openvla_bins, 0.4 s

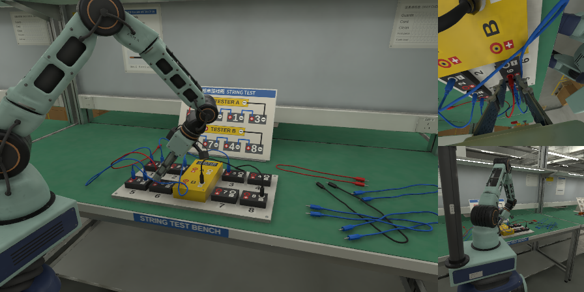R -193 90 950, -56 70 45, -26 36 -90, 28. Base. Camera 1357, -1 -93 -37

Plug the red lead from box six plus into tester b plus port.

142 66 107 126 129 117 52 128 128 128
